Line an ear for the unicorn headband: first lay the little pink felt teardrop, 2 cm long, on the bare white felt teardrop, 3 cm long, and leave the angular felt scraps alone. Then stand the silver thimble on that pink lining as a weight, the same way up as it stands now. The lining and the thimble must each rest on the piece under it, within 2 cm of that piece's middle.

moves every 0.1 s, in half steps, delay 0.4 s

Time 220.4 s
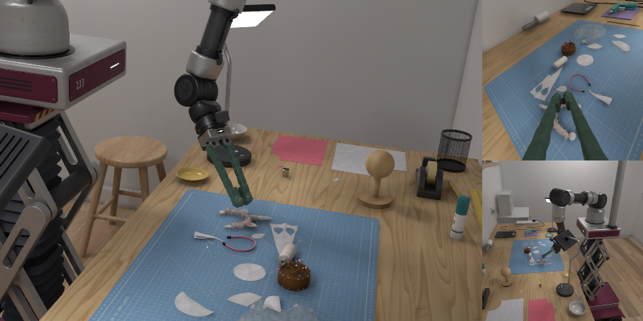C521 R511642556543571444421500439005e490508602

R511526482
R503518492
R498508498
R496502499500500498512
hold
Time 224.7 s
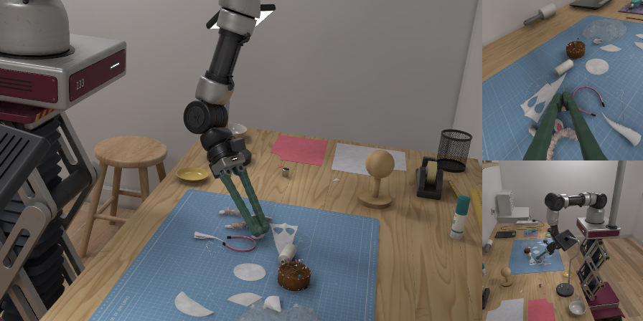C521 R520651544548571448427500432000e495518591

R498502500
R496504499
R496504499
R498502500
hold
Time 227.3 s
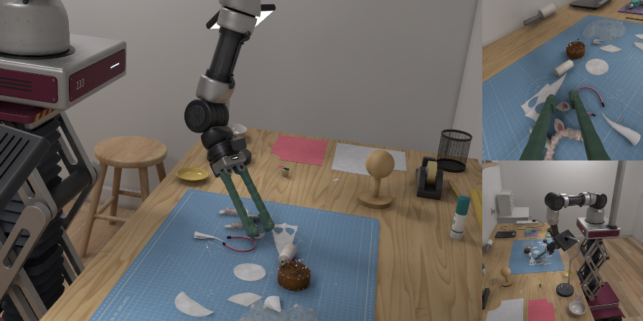C521 R520650544547571448426500432027e495517590

R495494503
hold
hold
hold
R496486499
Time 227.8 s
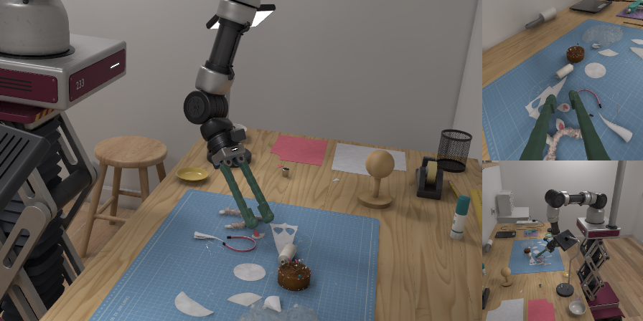C521 R520646544548571448426500432027e494512590

R496472501498500498503
R497458508498498498503
R495448517500494500500
R494444537500486500500
R492450557500480500500
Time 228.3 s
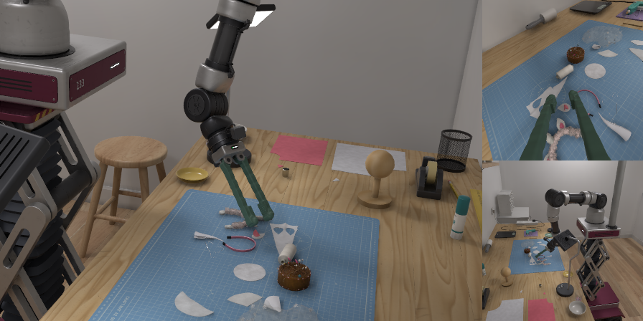C521 R520644545548571448426500432027e494511591

R493460566500480500500
R493470562498480500500e487482530
R494480548498484500500e490492525
R494488534500488500500e496496511
R495494517
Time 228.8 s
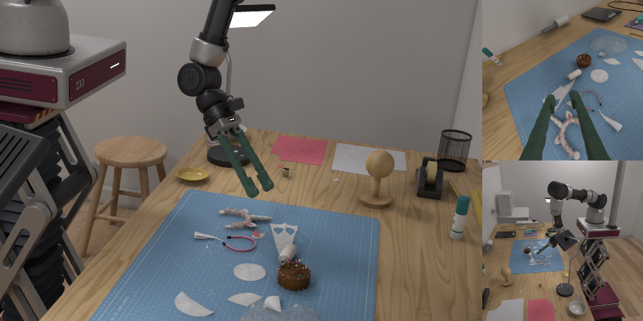C521 R519631555554571454435500424030e490499594

R497496506
hold
hold
hold
R498504510500496502500
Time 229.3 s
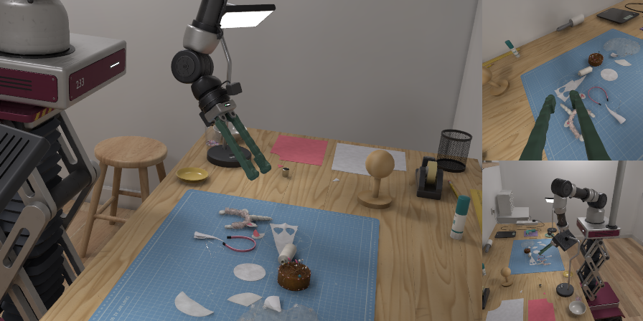C521 R519627564558571460444500417030e487494601

R500518533499488504500e511520484
R501536563501476508500e519532471
R502552592500466510500e524544466
R504554616502458511500e528550456
R507552637503452507500e529558452
R511540648504450503500e528560446
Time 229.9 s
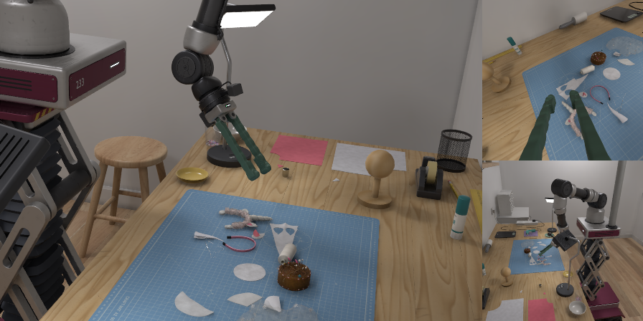C521 R519629567559572462447499415030e487495601

R515528649504454499500e524562443
R520508633507460493500e520558445
R523494616506466491500e518548442
R523484589506474491500e512542451
R518486560503482492500e509534461
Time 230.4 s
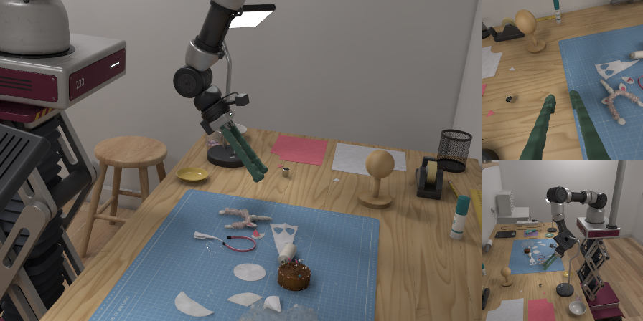C521 R521643599563577486483496401030e493508594

R509492532503490494500e507524469
hold
hold
hold
hold
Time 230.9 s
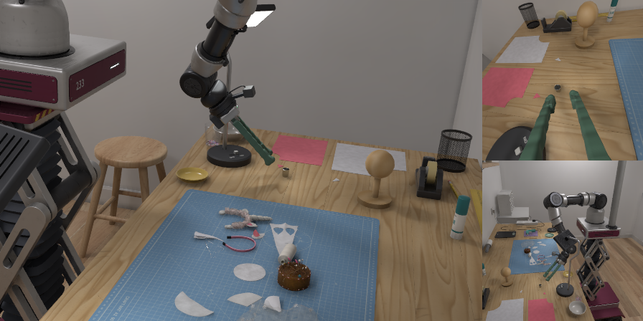C521 R527643627568573506510499400030e496519585

hold
hold
R498498502
R498498502
hold
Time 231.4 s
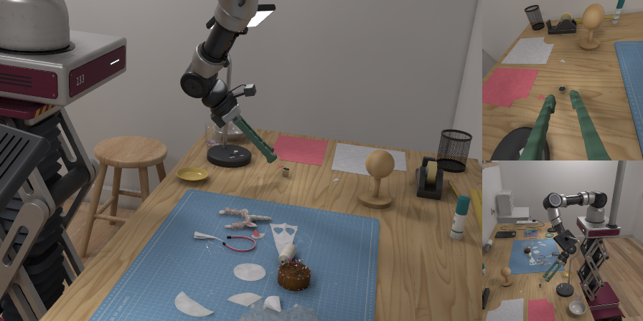C521 R528642628569572508512500401030e496520584

hold
R508502501
R524508504
R540516505
R546520504
R542528503
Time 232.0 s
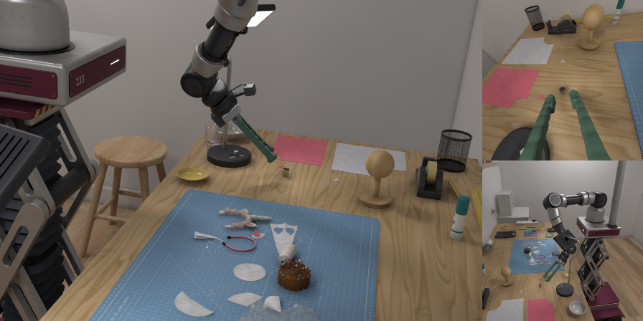C521 R528642628569572508512500401030e496519584

R530532503
R518526503
R508516501
R500508500
hold
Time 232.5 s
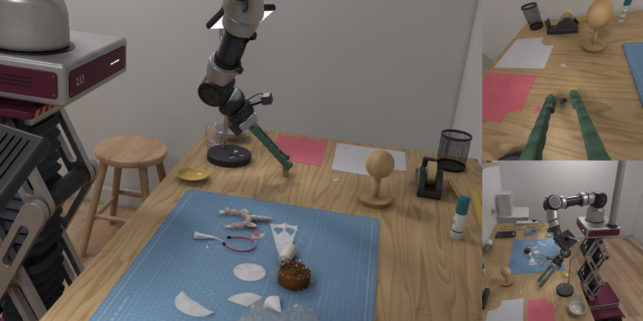C521 R539648629569572508512500401030e496523584

hold
R498498500500500500478
hold
hold
hold
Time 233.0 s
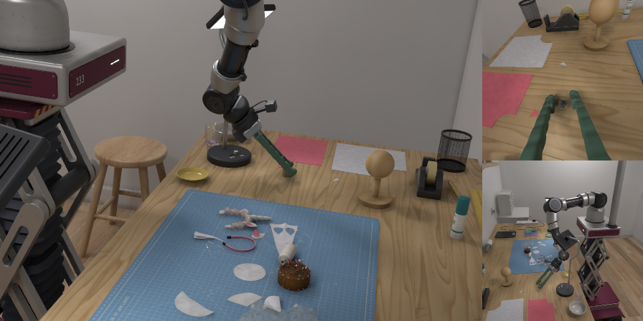C521 R541652630569572508512500401030e496527585

hold
R496498501500500500495
R496496501500500500504
R496488499
R498478500
R497464495e503482480
R493456491
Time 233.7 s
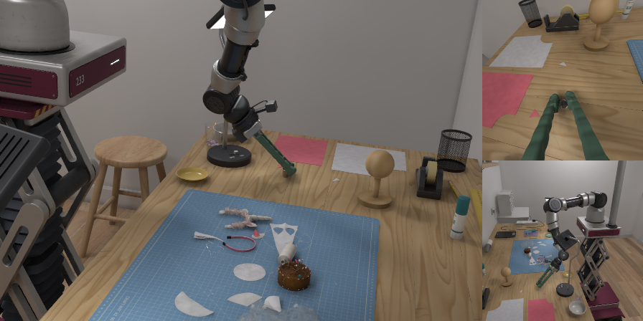C521 R541652630569572508512500401013e496527585

R496458489
R496470489
R497482495
hold
hold
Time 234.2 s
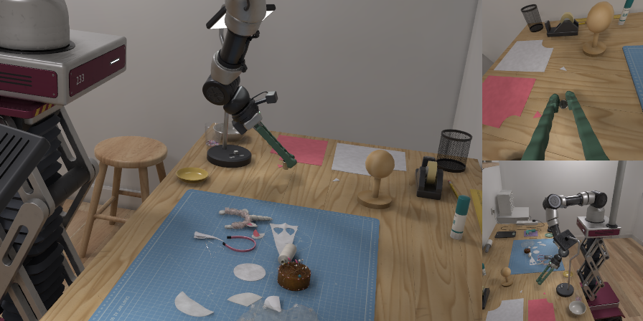C521 R541645629569572508512500401013e496520582

hold
hold
R490496486500504500500
R485492471500508500500
R478490454500514500500
R470488438498518500500
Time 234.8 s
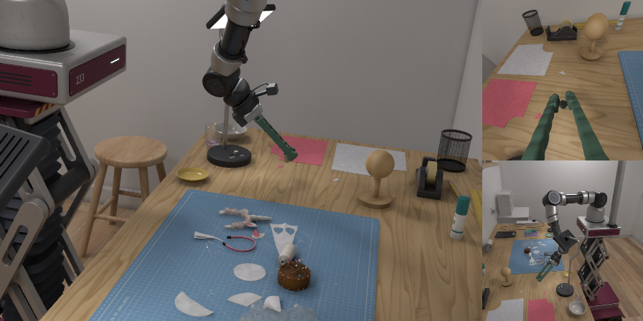C521 R541641627569572508512500401013e496516581

R463488421498524500500e503498458
R457488409500526500500e503500450
R455490405500528500500e501504445
R455494405498528500500e501506449
R455498405498528500500e499510447
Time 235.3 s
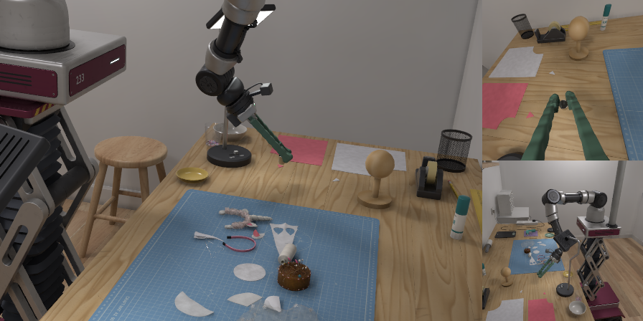C521 R537639618569572502503500400013e497514577

R455498405498528500500e498512443
R454504405500528500500e497512447
R455504407500528500500e495512446
R455506407498528500500e494516442
R455512407498528500500e492522442
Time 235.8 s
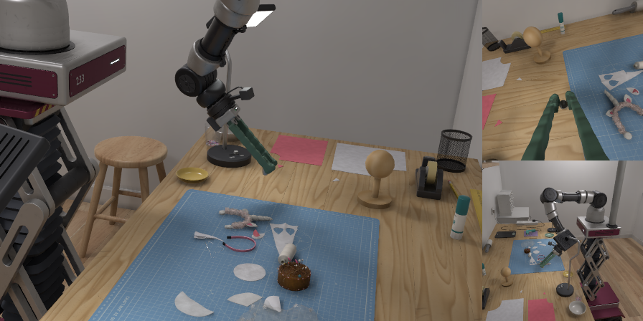C521 R525636593568572485478500403013e497514564

R459510418500526500500e491514448
R465512431500522500500e490514452
R474510449498516500500
R481506466498510500500
R489500484
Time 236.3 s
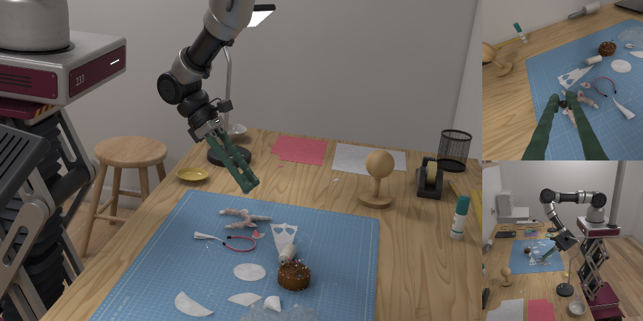C521 R513638567562572468453500411013e495518550

R493500493500502502500
hold
hold
hold
hold
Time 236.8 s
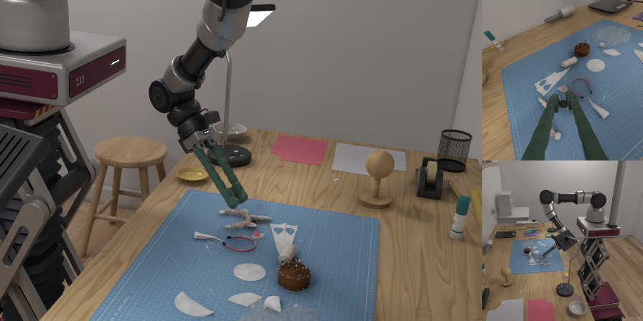C521 R508640554557572460443500418013e494521543

hold
R498500502
hold
R496500501
R496500501
hold
R498500500
R510502492
R521506483500498498500
R530508477500496500500
R535510474
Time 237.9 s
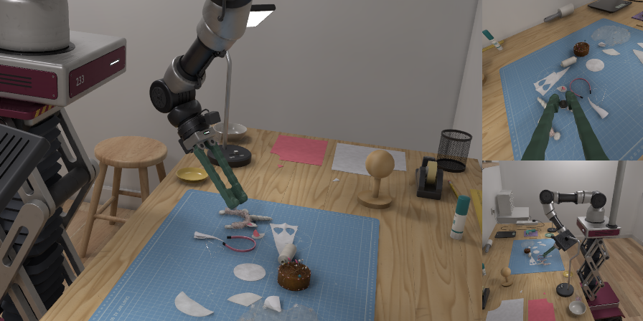C521 R508641554556572460442500418013e494521543

R535508476500498500500
R530508477
R526510480500498500500e494504479
R521514485e495514483
R510516492500498500500e499514494
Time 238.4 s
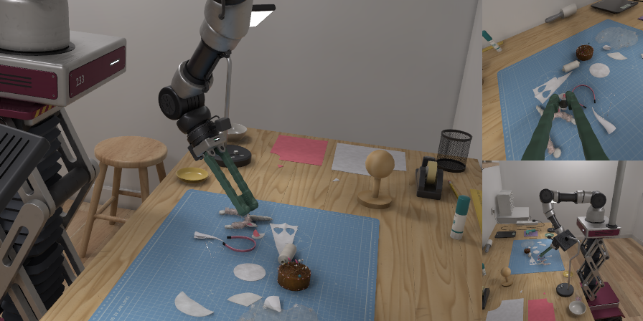C521 R515643550557572461444500417013e493519540

R503512496
R498508500
hold
hold
hold
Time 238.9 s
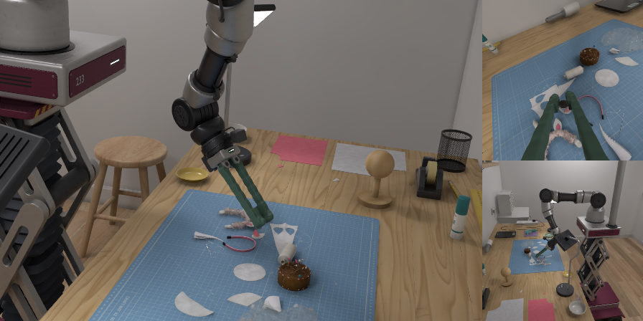C521 R521646545558572462445500417013e492520536

R496500501
R496502501
R493502503
R491502503
hold
R492500501
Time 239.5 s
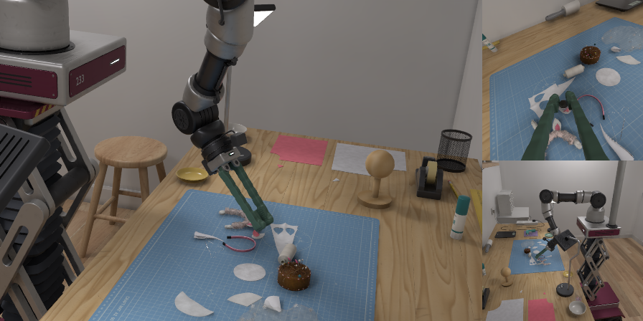C521 R522648545558572462445500417013e492521536

R492500501
R494502501
hold
hold
hold
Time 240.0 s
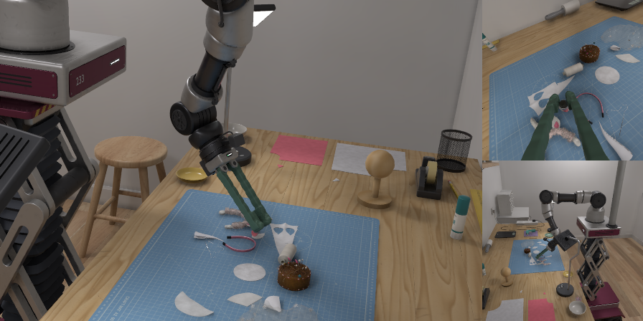C521 R520648545558572462445500417013e492522537

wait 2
R498502502
R498504500
R498504500
R498502500
R500500500
R500500498
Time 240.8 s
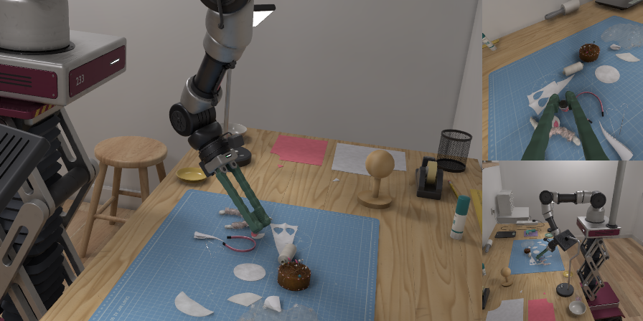C521 R520649545558572462445500417013e492522537

hold
hold
hold
R496500501
R494500501
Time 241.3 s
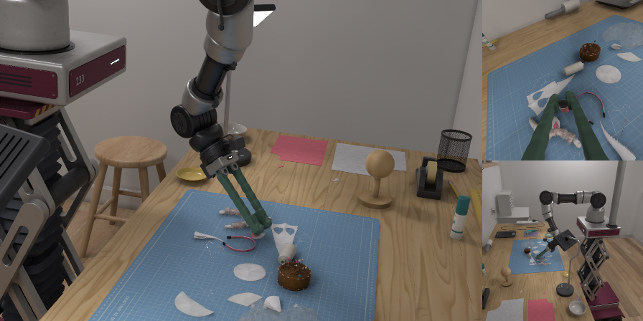C521 R521650545558572462445500417013e492523537

R492498501
R491498503
R494500501
R496502501
R498504500
hold
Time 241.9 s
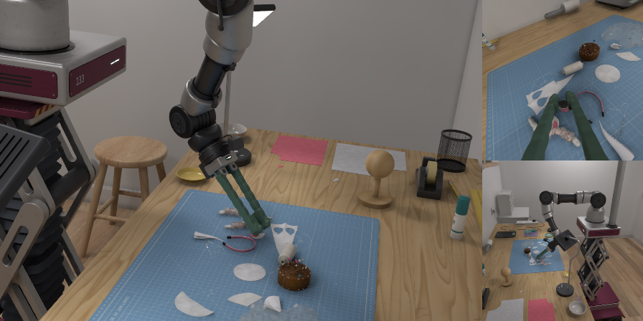C521 R520650545558572462445500416013e492523537

R496504501
R496504501
R498506500
hold
hold
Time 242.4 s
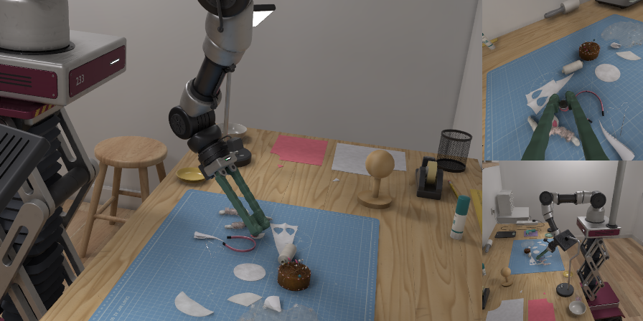C521 R520650545558572462445500416013e492524537

R496504501
hold
hold
hold
hold
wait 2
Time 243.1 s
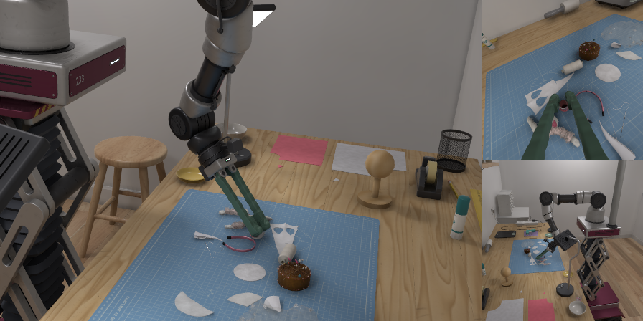C521 R520651545558572462445500416013e492524537

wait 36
R496502501
R496500501
R496498501
R496498501
R496496501
hold
